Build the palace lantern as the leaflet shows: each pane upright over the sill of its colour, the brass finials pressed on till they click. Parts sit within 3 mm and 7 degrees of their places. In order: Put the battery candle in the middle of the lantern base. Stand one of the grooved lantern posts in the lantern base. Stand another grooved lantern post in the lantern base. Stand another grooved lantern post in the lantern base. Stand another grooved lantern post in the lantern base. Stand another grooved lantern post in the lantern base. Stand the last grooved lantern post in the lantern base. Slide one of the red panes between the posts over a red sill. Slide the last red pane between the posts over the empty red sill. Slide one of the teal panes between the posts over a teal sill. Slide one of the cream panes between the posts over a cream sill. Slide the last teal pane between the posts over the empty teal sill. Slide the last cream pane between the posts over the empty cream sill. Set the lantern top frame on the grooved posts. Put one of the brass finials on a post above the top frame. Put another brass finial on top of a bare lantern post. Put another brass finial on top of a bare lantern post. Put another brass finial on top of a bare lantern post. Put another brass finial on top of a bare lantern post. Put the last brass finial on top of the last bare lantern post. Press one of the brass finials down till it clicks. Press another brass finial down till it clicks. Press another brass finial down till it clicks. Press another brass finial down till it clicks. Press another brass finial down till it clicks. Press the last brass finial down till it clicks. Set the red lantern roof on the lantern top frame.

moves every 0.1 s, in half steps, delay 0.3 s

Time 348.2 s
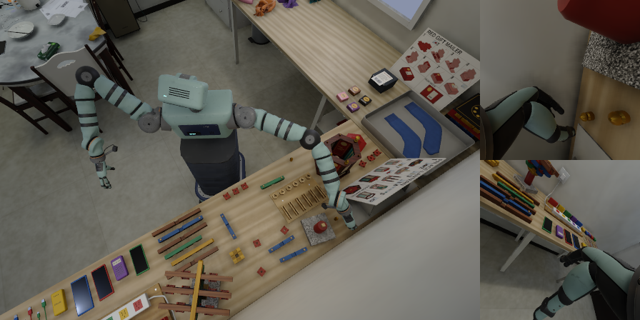C563 R326773373500600500501500400080t513490603i518589604m503590605e330683452 L623800320551585514474500596017t513481605i513441605m505464563e568733399

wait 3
L498512504
L496528503501500498500
L497536501
L499540502
L498532504
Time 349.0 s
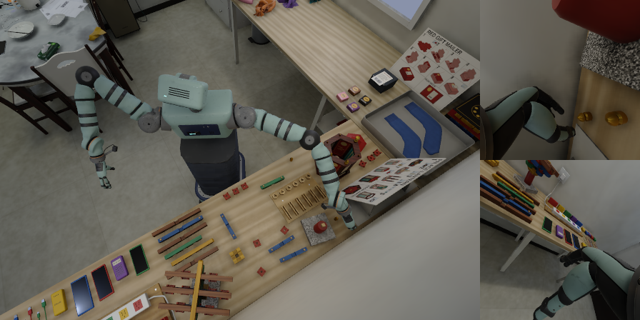C563 R326773373500600500501500400080t513490603i518589604m503590605e330683452 L623802320551585514473500596017t513481605i513441605m505464563e568733398

L498522504
hold
L499500502
hold
